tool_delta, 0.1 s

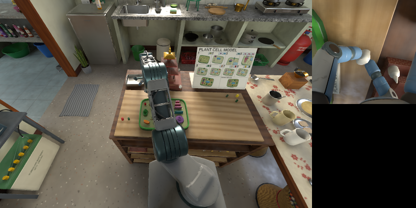R -33 703 650, 8 99 -6, 61 0 80, 15, tips 0 -18 157, 119 0 142, 0 15 157, -119 0 142. Base. Camera 743, 0 80 60, 100 0 0

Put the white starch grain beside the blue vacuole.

R498500485500500499485t500503499i494500505m500495498r506500505 B500500500
